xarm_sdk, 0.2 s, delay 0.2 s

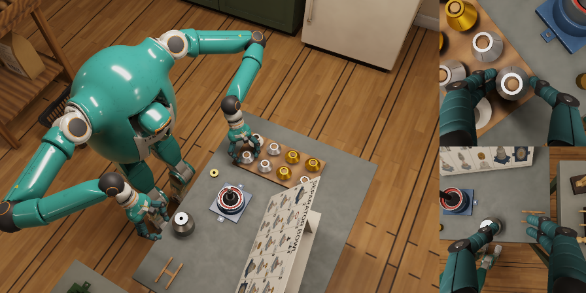R 432 -269 200, 47 13 -87, 26 -97 0, 46, tips 0 -32 145, 12 31 146, -12 31 147. L 422 180 34, 43 -16 -89, -48 -88 -7, 55, tips 0 37 146, 12 -35 147, -12 -36 147. Base. Camera 950 -455 1397, -40 37 -84, 76 65 -7
right.set_servo_cartesian([432.0, -269.5, 199.8, -179.8, -29.1, 14.7])
right.set_gripper_position(308)
right.move_thumb(0.0, -32.1, 145.2)
right.move_index(11.5, 30.8, 146.5)
right.move_middle(-11.5, 30.7, 146.8)
left.set_servo_cartesian([422.2, 179.9, 34.1, -175.5, -27.0, -30.7])
left.set_gripper_position(370)
left.move_thumb(0.0, 36.5, 145.7)
left.move_index(11.5, -34.7, 146.6)
left.move_middle(-11.5, -36.2, 147.0)
base.move(0.0, 0.0, 0.0)

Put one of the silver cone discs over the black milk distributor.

right.set_gripper_position(310)
right.move_thumb(0.0, -31.4, 145.9)
right.move_index(11.5, 31.0, 146.5)
right.move_middle(-11.5, 31.0, 146.9)
left.set_servo_cartesian([422.2, 180.0, 49.5, -175.5, -27.0, -30.7])
left.set_gripper_position(257)
left.move_thumb(0.0, 32.7, 144.7)
left.move_index(11.5, -32.4, 146.6)
left.move_middle(-11.5, -31.3, 146.0)
